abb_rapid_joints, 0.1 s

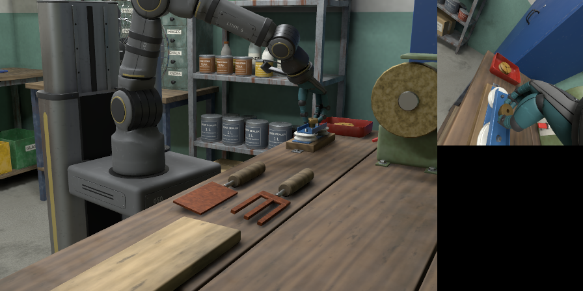R joints 6 6 40 110 30 40 -58, 374 293 66, 0 -1 -100, 30 95 -1, 21, tips 12 22 104, 18 55 105, 4 56 105. Torso joints 393. Base. Camera 1025 -797 312, -64 73 -25, 75 66 0
MoveAbsJ [5.8,5.7,40.2,110.1,29.8,39.9,-58.0], vmax, fine, tool0;
g_MoveTo 20.6;
Set_thumb [11.9,22.2,104.2];
Set_index [17.6,54.6,104.6];
Set_middle [3.6,56.1,105.1];
Set_torso [392.8];
Set_base [0.0,0.0,0.0];

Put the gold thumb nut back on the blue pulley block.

MoveAbsJ [2.0,-0.7,40.4,116.1,14.4,28.5,-21.4], vmax, fine, tool0;
g_MoveTo 5.6;
Set_thumb [13.2,37.0,100.1];
Set_index [17.5,46.5,102.8];
Set_middle [3.7,50.4,103.2];
Set_base [0.0,0.2,0.0];
